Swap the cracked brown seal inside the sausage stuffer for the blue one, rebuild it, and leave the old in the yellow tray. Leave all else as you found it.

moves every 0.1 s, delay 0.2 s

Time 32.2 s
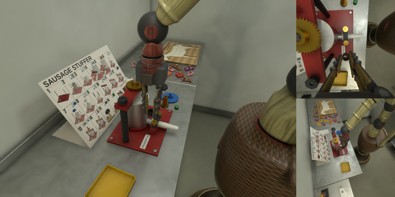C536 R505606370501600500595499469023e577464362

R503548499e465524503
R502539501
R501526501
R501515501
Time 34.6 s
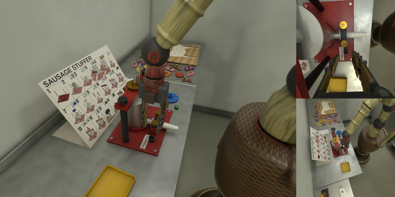C536 R506613369499600500595501469045e575465362

R493443510
R492444514
R489446519
R486449524
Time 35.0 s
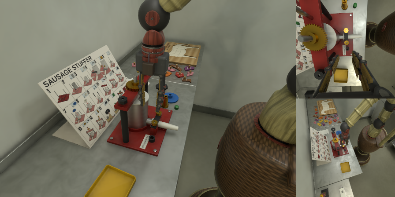C536 R504590372499600500595501469045e588458361

R481457531
R478468536
R478487536
R481506531
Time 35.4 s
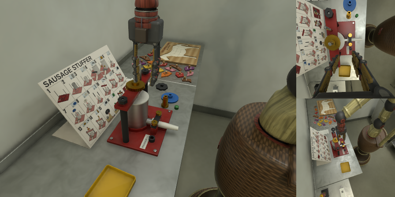C536 R498569381500600500595500469045e591455363

R488528522
R494540513
R499539505
R501528501
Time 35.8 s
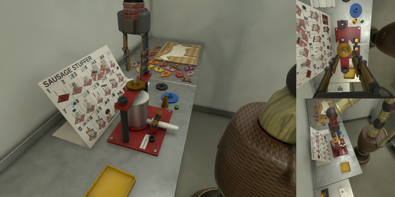C536 R490571394501600500595499469045e582458368

R502514500
hold
hold
hold
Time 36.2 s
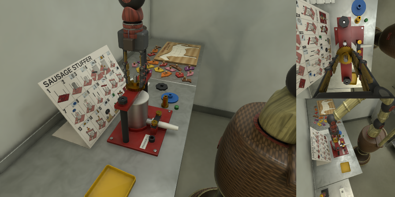C536 R489583395500600500595500469045e577461369

hold
R501499500500500500472
hold
hold
hold
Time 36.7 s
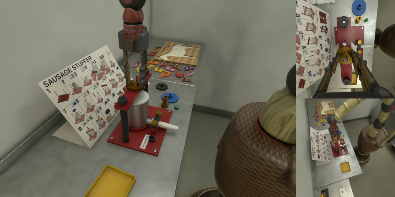C536 R489583395500600500595500469045e577461369

hold
hold
hold
hold
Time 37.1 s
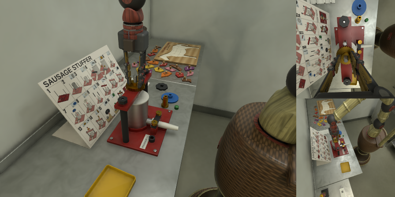C536 R489583395500600500595500469029e577461369

hold
hold
R502496501
R502485501
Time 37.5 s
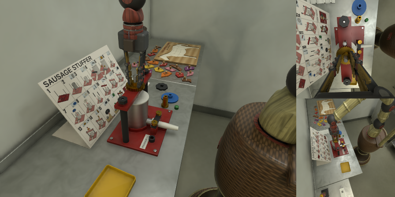C536 R489583395500600500595500469028e577461369

R501471501
R501456500
R500450498
R496452493
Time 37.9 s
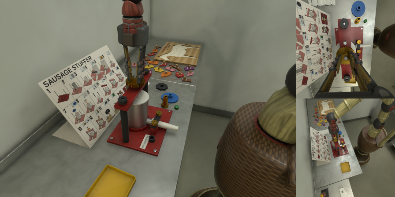C536 R489575395500600500595500469028e581459368

R490463486
R482483475
R476502466
R472516460
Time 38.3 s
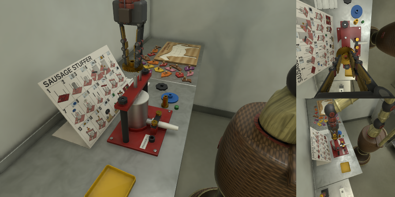C536 R485560389500600500595500469028e582457366

R472520458
R473521458
R473521459
R474521461
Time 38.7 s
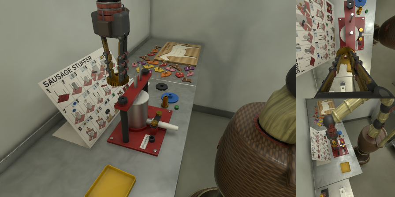C536 R475568375501600501595499469028e574461363

R477524465
R482533472
R487543479
R492550486
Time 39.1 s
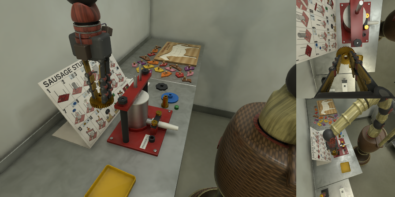C536 R463580358501600501595499469028e560469357

R495553491
R498555495
R499555497
R501555498
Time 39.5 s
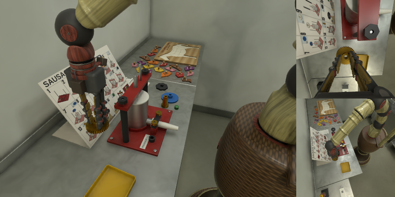C536 R460603353501600500595499469028e549478355

R501553499
R502548500
R502540501
R502527501
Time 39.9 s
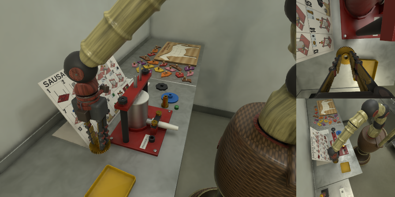C536 R459625352501600500595499469028e540488355

R502514501
R502504501
hold
hold
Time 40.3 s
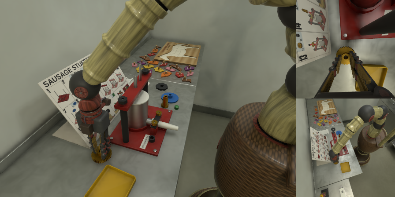C536 R459634352500600500595500469028e537493355

hold
R501497500
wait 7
R502498500500500500524
hold
hold
hold
hold
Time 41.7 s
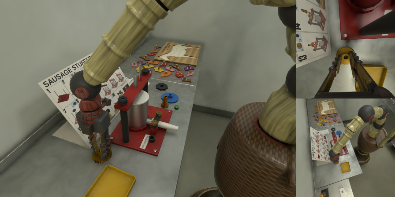C536 R459634352500600500595500469028e537493355

hold
hold
hold
hold
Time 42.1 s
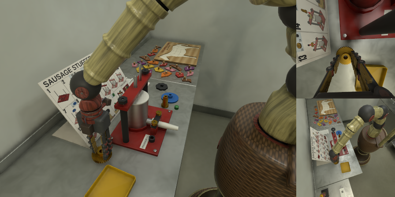C536 R459634352500600500595500469047e537493355

R501490501500502500500
R501479501500505500500
R502463502500515501500
R503451503500527500500
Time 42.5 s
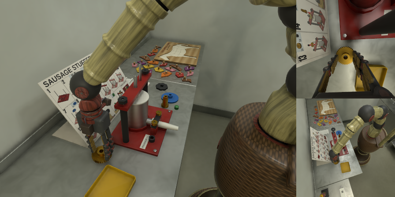C536 R459632352500600500594500467052e538491355

R504442506500537500500
R505441508500542500500
R508443512500546500500
R508443516500550499500
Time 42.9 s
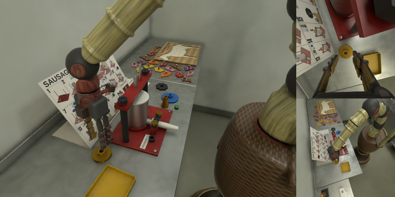C536 R460613354500600500574500433052e548480356

R511445520500553499500
R514447523500555499500
R517451527500556499500
R518455530500556499500
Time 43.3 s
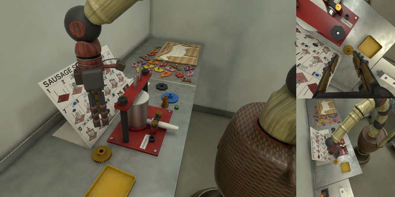C536 R464591360499600500513500401052e559470359

R519459534501556499500
R521463536501556499500
R522468538500556499500
R523471540500556499500
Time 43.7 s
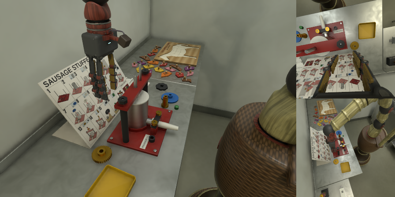C536 R470575371499600500447499415052e567465362

R525474543501556499500
R526476544501556499500
R527481546501556499500
R528484548501556500500
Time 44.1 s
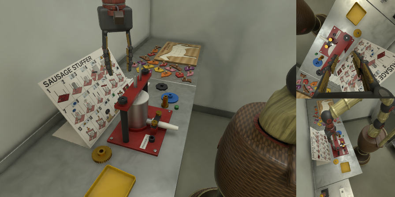C536 R480563389500600500401500487052e578459367

R529494549501554500500
R529503549501552500500
R526520543500549499500
R521534535500546499500
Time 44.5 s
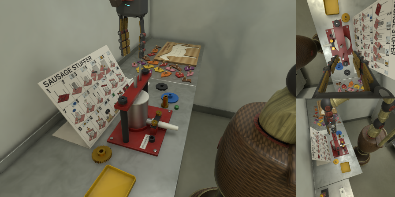C536 R491558409499600500420500560052e585457372

R514546524501541499500
R509551514502536499500
R505545506501525500500
R503535501501513500500
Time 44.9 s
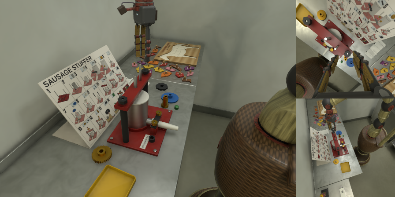C536 R498573422500600499471501596052e581461378

R502520499
R502508499
hold
hold
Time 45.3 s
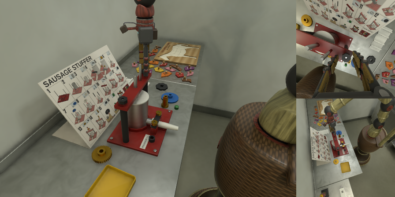C536 R498586422501600500488500599052e578463379

hold
R501499500500500501470
hold
hold
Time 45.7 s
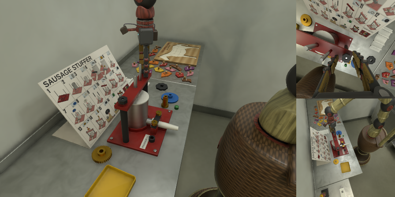C536 R498586422501600500488500599052e578463379

hold
hold
hold
hold
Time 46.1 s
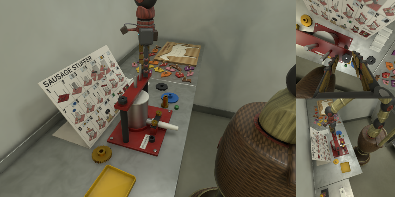C536 R498586422500600500488500599041e578463379

hold
R502498498
hold
R502498498500493500500
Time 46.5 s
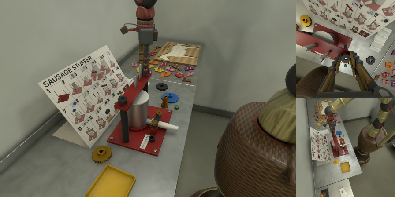C536 R498586423500600500488500599030e578463379

R502498498499474500500
R502498498499455500500
R502498498499446500500
R502498498499444500500
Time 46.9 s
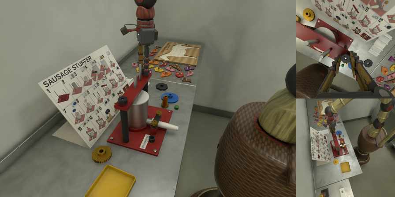C536 R498586423500600500457500591030e578463379

R502498499499444500500
R502498499499444499500
R502498499499444499500
R502498499499444499500
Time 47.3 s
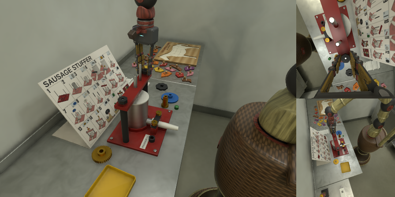C536 R498586423500600500410499544030e578463379

R501498499499444499500
R501498499499444499500
R501498499499444499500
R501498499499444499500
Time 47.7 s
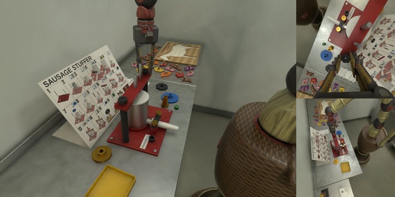C536 R498586423500600500405500468030e578463379

R501498499499444499500
R501498499499443500500
R501498499499443500500
R501498499499444500500
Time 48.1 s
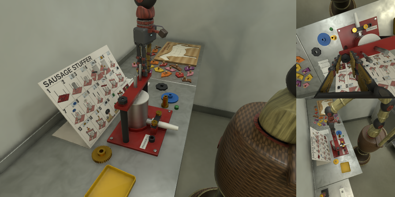C536 R499586423501600500455501411030e578463379

R500498499499444500500
R500498499499444500500
R500498499498444499500
R501498498498444499500
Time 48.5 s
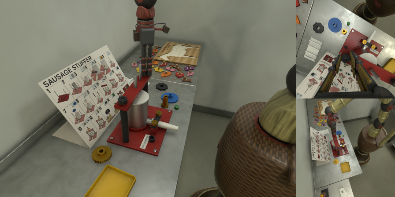C536 R499586423500600501540501408030e578463379

R501498498499444499500
R501498498499444500500
R501498498499444499500
R501498498499444499500
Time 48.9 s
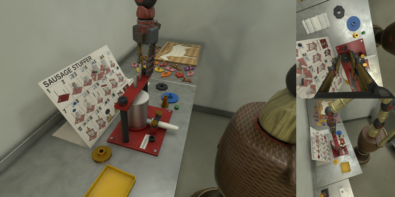C536 R498586423500600501593501463030e579463379

R501498498499444499500
R502498498499444499500
R502498498499444499500
R502498498499450499500
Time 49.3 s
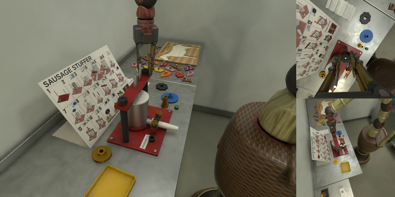C536 R498586423500600501592500538030e579463379

R502498498499470499500
R502498498499488499500
hold
hold
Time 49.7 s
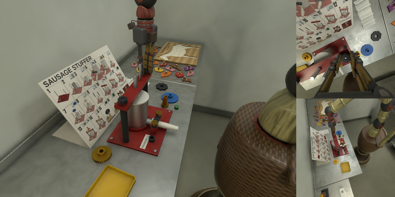C536 R498586423500600501566500575030e579463379

R502498500500500500500
hold
hold
hold
hold
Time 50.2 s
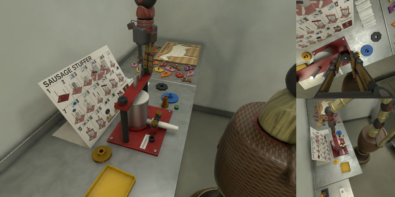C536 R498586423500600501565500576030e579463379

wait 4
R502498501500500500513
hold
hold
hold
R501499500
hold
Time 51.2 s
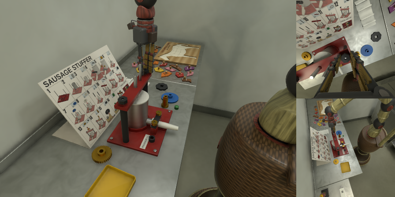C536 R498585423500600501565500576040e578463379

R501499499500509500500
R502498499500531500500
R503498499500551500500
R503498499500561500500
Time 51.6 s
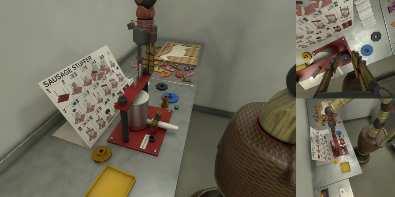C536 R498586423500600501568499573043e578463379

R502498500500563500500
R501498500501564500500
R501498501501564500500
R502499500500564500500
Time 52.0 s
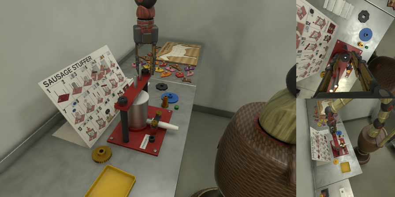C536 R499585423500600500600500493043e578463379

R502498500500564500500
R502498500500564499500
R501498501501564499500
R501499501501564500500
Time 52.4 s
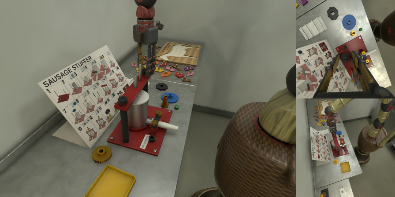C536 R499585423500600500566500424043e578463379

R502499500501564500500
R503498500500564500500
R502498500500564500500
R501498501501564500500
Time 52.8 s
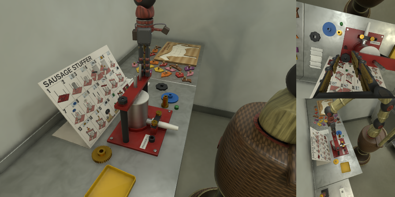C536 R499585423501600500471500404043e578463380

R501499500501564500500
R502499500501564500500
R502499500500564500500
R502498500500564500500
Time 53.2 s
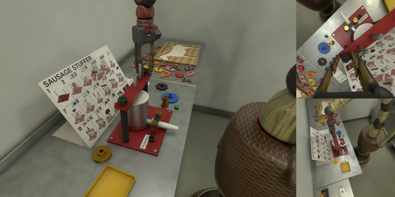C536 R498585423501600500407501463043e578463380

R502498500500564500500
R502498500501564500500
R502499501501564500500
R501499500501564500500
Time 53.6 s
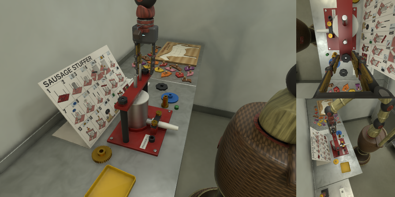C536 R499585423500600499413501550043e578463380

R501498500501564500500
R501498500501563500500
R502498501500556500500
R502498500500534500500
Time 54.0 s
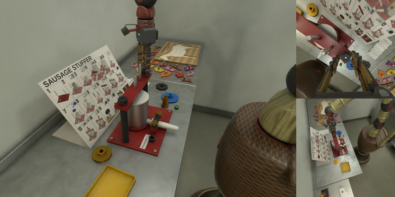C536 R499586423500600500474500597043e578463379

R502498500500513500500
hold
hold
R501499501500499500479
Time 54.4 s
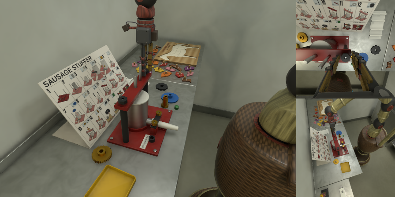C536 R499585423500600500527500596043e579463379

hold
hold
R502498500
hold
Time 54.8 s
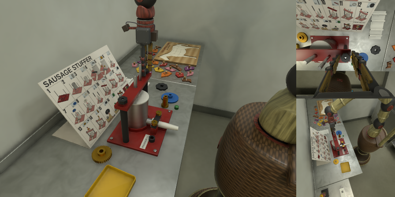C536 R498586423501600500526500597039e578464380

hold
hold
hold
hold
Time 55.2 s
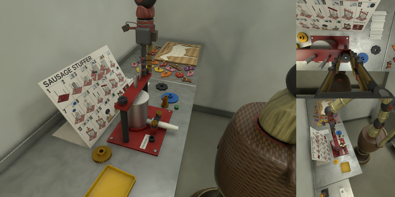C536 R498586423500600500526500597031e578463379

R502498501500484501500
R502498501500461501500
R502498501500445501500
R502498501499440500500
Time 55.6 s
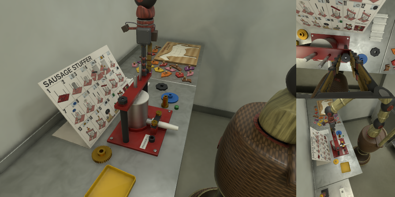C536 R498586423500600500512500599030e578463379

R502498501499440500500
R502498501499440500500
R502498500499440500500
R502498500499440500500
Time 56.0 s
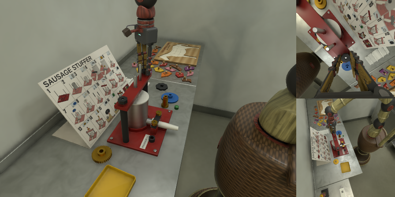C536 R499585423500600500428500569030e579463379

R502498500499441500500
R502498500498441500500
R502498500499440499500
R502498500499440499500
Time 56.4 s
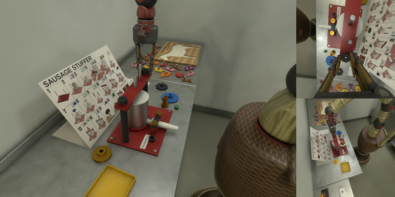C536 R499585423500600500400500493030e579463379

R502498499499441500500
R502498499499441500500
R502498499499440500500
R503498499499440500500
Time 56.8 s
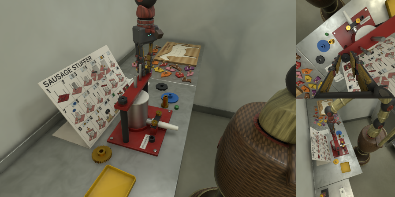C536 R498585423500600500438500422030e579463379

R503498499499441500500
R503498499499441500500
R503498499499440499500
R503498499499440499500
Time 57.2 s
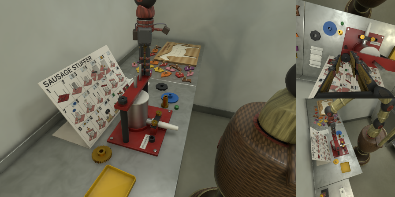C536 R498585423500600500506500400030e579463379

R503498500499441499500
R503498500499441499500
R503498500499440499500
R503498500499440499500
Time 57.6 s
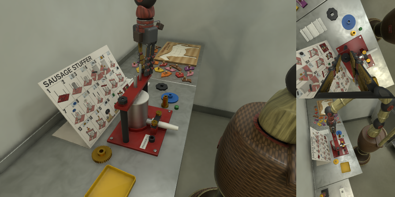C536 R498585423500600501584501446030e579463379

R503498500499441499500
R503498501499441499500
R503498501499440499500
R503498501499441499500
